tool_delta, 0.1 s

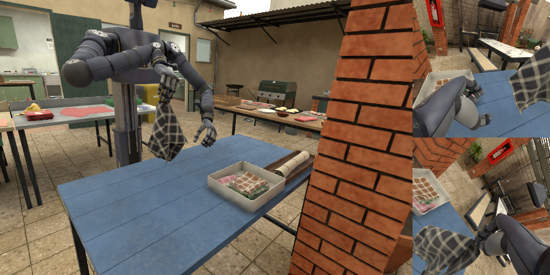R -149 125 820, -13 93 -34, 78 -11 -62, 0, tips 16 42 124, 21 51 126, 6 49 126, -13 47 121, -28 49 109. L -17 347 958, -48 71 -51, -66 9 75, 44, tips 15 -17 124, 21 -76 125, 4 -76 125, -13 -77 122, -28 -79 109. Base. Camera 529, 1 32 95, 100 -4 0

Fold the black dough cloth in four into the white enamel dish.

R500500500500500500501t505539477i497476488m499487493r500500500l500500500 L500500500500500500499t500500500i500500500m500500500r500500500l500500500 B500500500
